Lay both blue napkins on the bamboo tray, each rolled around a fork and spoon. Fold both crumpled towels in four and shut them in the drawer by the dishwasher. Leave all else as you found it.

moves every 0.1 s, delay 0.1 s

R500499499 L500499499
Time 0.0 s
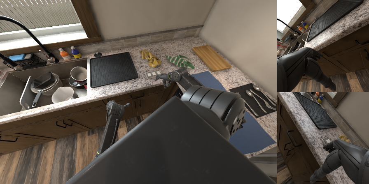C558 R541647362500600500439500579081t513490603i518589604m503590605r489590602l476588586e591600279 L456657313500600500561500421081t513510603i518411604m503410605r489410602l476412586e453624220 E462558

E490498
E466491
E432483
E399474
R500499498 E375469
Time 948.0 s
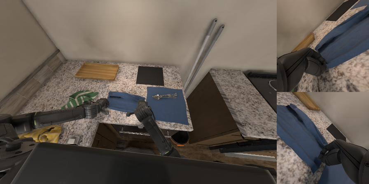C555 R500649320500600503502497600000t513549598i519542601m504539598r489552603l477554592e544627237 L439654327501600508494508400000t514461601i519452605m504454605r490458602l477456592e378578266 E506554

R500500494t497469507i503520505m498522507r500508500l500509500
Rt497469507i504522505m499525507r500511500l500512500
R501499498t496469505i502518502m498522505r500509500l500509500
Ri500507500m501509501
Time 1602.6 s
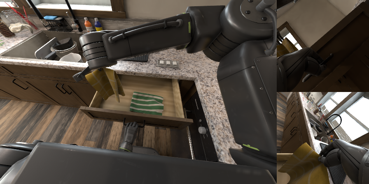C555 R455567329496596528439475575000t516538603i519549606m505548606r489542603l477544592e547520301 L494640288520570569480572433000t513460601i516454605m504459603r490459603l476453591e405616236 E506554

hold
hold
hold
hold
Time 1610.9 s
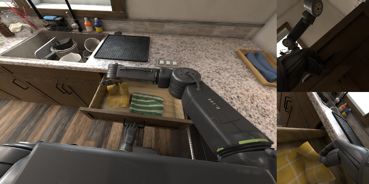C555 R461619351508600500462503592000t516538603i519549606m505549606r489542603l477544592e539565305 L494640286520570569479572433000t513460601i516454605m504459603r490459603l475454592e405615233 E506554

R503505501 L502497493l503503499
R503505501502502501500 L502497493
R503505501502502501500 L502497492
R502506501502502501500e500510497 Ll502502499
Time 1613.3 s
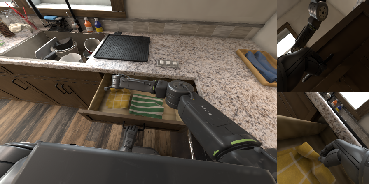C555 R463632357502599511475490596000t515538603i519549606m505549606r489542603l477544592e538578301 L494640283521570569480572433000t513460601i516454605m504459603r490459603l476453592e405615231 E506554

R502505502502502501500 L503497492
R502505502502502501500
R502505501502502501500 L503497493
R503505502503502501500 L502497492
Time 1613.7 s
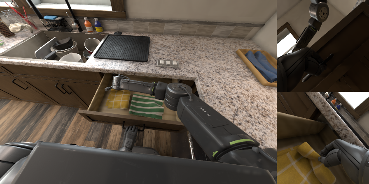C555 R463634359502599512477488597000t515538603i519549606m505549606r489542603l477544592e537579300 L494640282520570569480572433000t513460601i516454605m504459603r490459603l476453592e405615230 E506554

R503505502503502501500
R503505502503502501500 L502497492
R502504502502502501500 L503497492
R502504502502502501500 L503497492
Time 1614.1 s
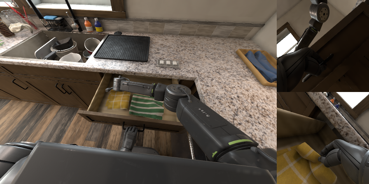C555 R463637360501599515479485597000t515538603i519549606m505549606r489541602l477544592e536581299 L493640282520570569480572433000t513460601i516454605m504459603r490459603l476453592e405615230 E506554

R502505502502502501500 L503497492
R502505502502502501500 L503497492
R502505502502502501500 L503497492
R502504502502503501500 L502497492
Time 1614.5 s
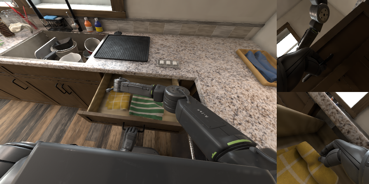C555 R464639361500599517482483597000t515538603i519549606m505549606r489541602l477544592e535582298 L493640281520570569480572433000t513460601i516454605m504459603r490459603l476453592e405615230 E506554

R502504502503503501500 L502497492
R502504502503503501500 L502497491e500498493
R503504503503502502500 L503497491e500498492
R503504503502502502500e496507495 L503497491i501520491e500498492
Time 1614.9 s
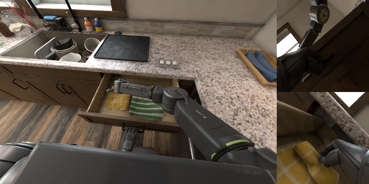C555 R464641363500598519485481597000t515538603i519549606m505549606r489541602l477544592e534583298 L493640280520570569480572433000t513460601i516454605m504459603r490459603l476453592e405614229 E506554

R503504503502502502500e495509494 L503497492e500499493
R503504503502503501500 L502497492e500499493
R503504503503503501500 L502497491m500504498r500501500e500499493
R502504503503503501500 L502497491t506474484e500499492
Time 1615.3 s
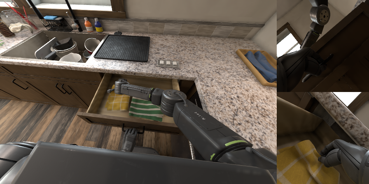C555 R464643364499598521488479597000t515538603i519549606m505549606r489541602l477544592e533586296 L493640279521570569480572433000t513460601i516454605m504459603r490459603l476453592e405614227 E506554

R502504503503502502500 L503497491e500498491
R502503502503502502500 L503497492e501498491
R502502501 Li500521490
L503497493
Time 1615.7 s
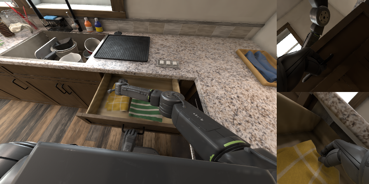C555 R465644366498597524491476597000t515538603i519549606m505549606r489541602l477544592e532587295 L493640278521570569480572433000t513460602i516454605m503459603r490459603l476453592e405614225 E506554

hold
Lm500504498r500501499
L503497494t506473483i498521489
hold
hold
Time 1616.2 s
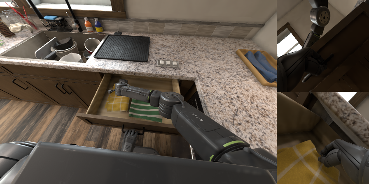C555 R465645366497597525492475596000t515538603i519549606m505549606r489541602l477544592e531587295 L493640278521570569480572433000t513460602i518454605m503460603r490460602l476453592e405613224 E506554

hold
R501498499
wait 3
R501499500t502527483i497480490
R501500501t500518491i498485494m499492496r500503500l499502500
R501500502t498501499i498495498m499498498r500506500l500504500
R501500503501500500500t497492502i498500499m499500499r500507500l499507500 Li498522489l503501500
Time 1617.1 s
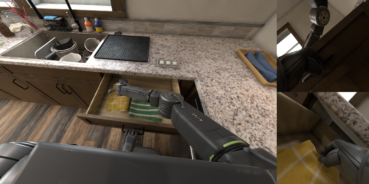C555 R465645367498597525492475596000t516538603i520549606m504549606r489542602l477544592e531587295 L493640278521570569480572433000t513460602i518454605m503460602r489460602l476453592e405613224 E506554

R502500504t497488502i498503499m499504499r500508499l500507500
R502500505502500500500i499501500m500502500r500506500
R502499505502500500500t499491500i500505500m500506500r500507500l500507500 Lt506472482m501504498r501504498l501501499
R502498505503500500500t500497500i500502500m500502500r500503500l500504500
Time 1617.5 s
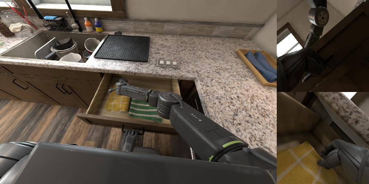C555 R465646369498597526492474596011t513528605i517551605m503551605r489550602l477551592e529587294 L493640278520570569480572433000t513460602i518454605m503460602r489460602l478453592e405613224 E506554

R502497506504500500500t500495500i500506500m500506500r500506500l500507500
R501495506505500501500t500498500i500503500m500502500r500502500l500503500 Lr500502499l500501500
R501492503t500496500i500505500m500504500r500505500l500505500
R501489498503500500500t500498500i500502500r500502500l500502500
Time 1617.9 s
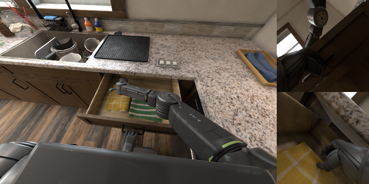C555 R465645371498595530492470595021t512523605i517556605m503556605r489556602l477558592e528587294 L493640278521570569480572433000t513460602i518454605m503460603r490461601l477453591e405613224 E506554

R501487493502500500500t500498500i500502500m500503500r500503500l500502500
R501487490i500501500r500501500
R501491491
hold
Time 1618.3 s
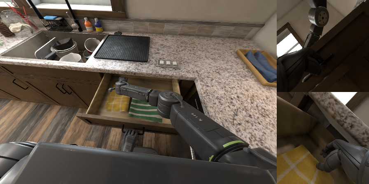C555 R465642371498595532492468594025t512521604i517558605m503559605r489559602l477560592e530586295 L493640278521570569480572433000t513460602i518454605m503460603r489461601l477453592e405613224 E506554

hold
hold
R501494489499500500500t500498500i500501500m500501500r500501500l500501500
R499489479498500500500t500497500i500503500m500502500r500503500l500503500 Lt507471481i498523488r501501500l500501500
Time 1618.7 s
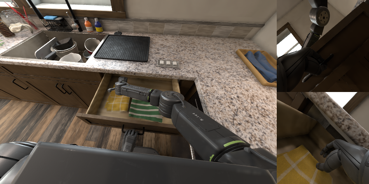C555 R465641369497595532492468594026t512520604i517559605m503559605r489559602l476560592e531587295 L493640278521570569480572433000t513460602i518454605m503460603r489461601l477453592e405613224 E506554

R499478470497500500500t501496500i500504500m500503500r500504500l500504500
R499469466496500500500i500502500r500502500
R502457467495500500500t500495500i500505500m500505500r500505500l500505500e520489510 Ll500502499
R505449471495500500500t500497500i500502500m500502500r500502500l500502500e519481513
